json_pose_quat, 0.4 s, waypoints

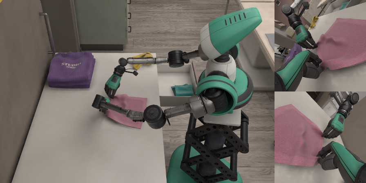R 636 -26 829, 17 3 -98, 16 99 6, 0, tips 15 47 121, 22 58 126, 4 56 125, -13 49 122, -28 52 110. L 640 126 832, 17 -4 -98, 0 100 -4, 0, tips 20 -46 122, 22 -61 126, 4 -51 123, -12 -50 122, -28 -52 109. Base. Camera 134 1310 2139, 19 -72 -67, -97 -26 1
{"right": {"position": [0.636, -0.026, 0.829], "rotation": [0.084, 0.082, 0.993, 0.021], "gripper": 0.000, "thumb": [0.015, 0.047, 0.121], "index": [0.022, 0.058, 0.126], "middle": [0.004, 0.056, 0.125], "ring": [-0.013, 0.049, 0.122], "little": [-0.028, 0.052, 0.110]}, "left": {"position": [0.640, 0.126, 0.832], "rotation": [0.086, -0.004, 0.996, -0.020], "gripper": 0.000, "thumb": [0.020, -0.046, 0.122], "index": [0.022, -0.061, 0.126], "middle": [0.004, -0.051, 0.123], "ring": [-0.012, -0.050, 0.122], "little": [-0.028, -0.052, 0.109]}, "base": [0.000, 0.000, 0.000]}

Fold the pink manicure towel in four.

{"right": {"position": [0.640, -0.028, 0.825], "rotation": [0.087, 0.083, 0.993, 0.020], "thumb": [0.020, 0.076, 0.104], "index": [0.020, 0.033, 0.115], "middle": [0.005, 0.045, 0.120], "little": [-0.028, 0.053, 0.110]}, "left": {"position": [0.644, 0.127, 0.829], "rotation": [0.088, -0.005, 0.996, -0.018], "thumb": [0.021, -0.075, 0.103], "index": [0.019, -0.034, 0.115], "middle": [0.005, -0.046, 0.120], "ring": [-0.012, -0.051, 0.122], "little": [-0.028, -0.053, 0.109]}, "base": [0.000, 0.000, 0.001]}
